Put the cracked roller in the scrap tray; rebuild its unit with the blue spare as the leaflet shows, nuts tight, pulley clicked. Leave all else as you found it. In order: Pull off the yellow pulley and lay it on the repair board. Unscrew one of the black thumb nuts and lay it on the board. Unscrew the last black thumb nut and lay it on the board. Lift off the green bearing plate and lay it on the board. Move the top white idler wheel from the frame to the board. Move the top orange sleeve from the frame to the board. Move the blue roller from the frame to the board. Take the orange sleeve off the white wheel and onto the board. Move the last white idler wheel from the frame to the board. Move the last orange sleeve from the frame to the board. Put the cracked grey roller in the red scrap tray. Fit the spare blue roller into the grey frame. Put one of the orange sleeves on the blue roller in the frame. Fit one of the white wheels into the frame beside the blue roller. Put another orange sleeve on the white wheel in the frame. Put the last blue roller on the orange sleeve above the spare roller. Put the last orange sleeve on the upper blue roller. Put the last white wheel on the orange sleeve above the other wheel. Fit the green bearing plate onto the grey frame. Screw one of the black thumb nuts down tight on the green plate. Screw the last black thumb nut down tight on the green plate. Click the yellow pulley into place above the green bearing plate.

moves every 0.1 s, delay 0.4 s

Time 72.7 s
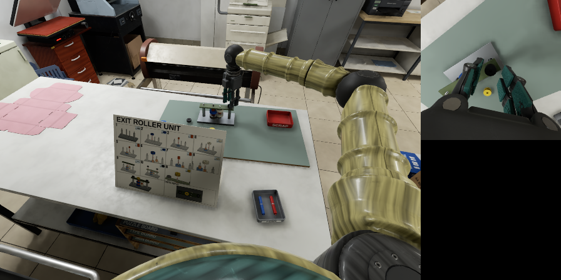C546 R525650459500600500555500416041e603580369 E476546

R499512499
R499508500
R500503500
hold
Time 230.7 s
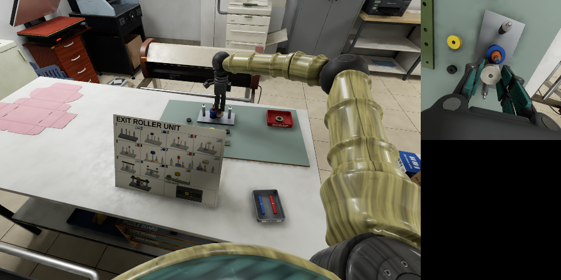C546 R512659462500600500516500599036e590572375 E476546

hold
hold
hold
R500498500
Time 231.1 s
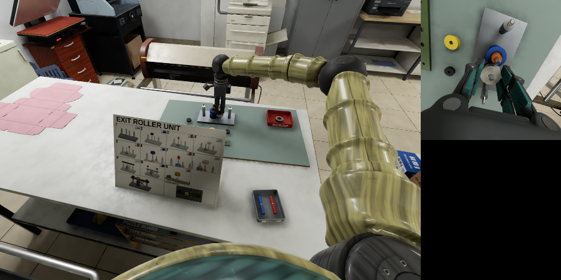C546 R512661462500600500516500599036e589573375 E476546

R500491500
R499484500
R499477499
R499474496
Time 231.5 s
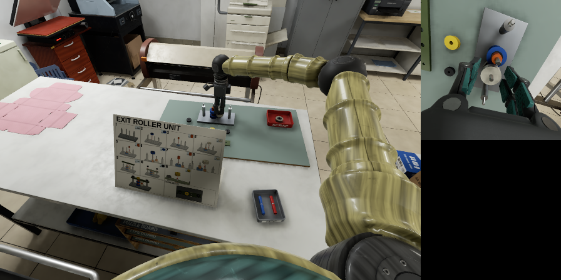C546 R511661461500600500516500599051e589573375 E476546

R495478481
R491486464
R489493453
R488497449e520496491
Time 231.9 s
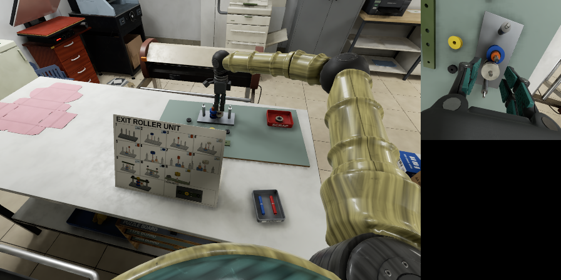C546 R511655462500600500516500599051e590570374 E476546

R487500447e519498491
R487501447e517500492
R487505448
R488513451499501500500
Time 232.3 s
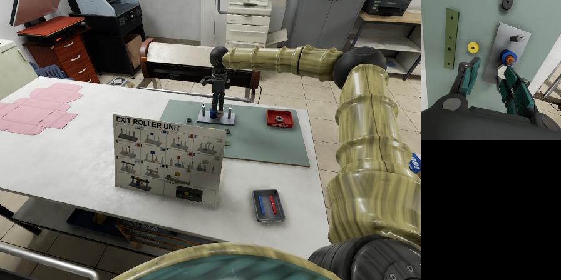C546 R508648449500600501516499599051e597565371 E476546

R492527468
R497539486
R499536497
R499525500
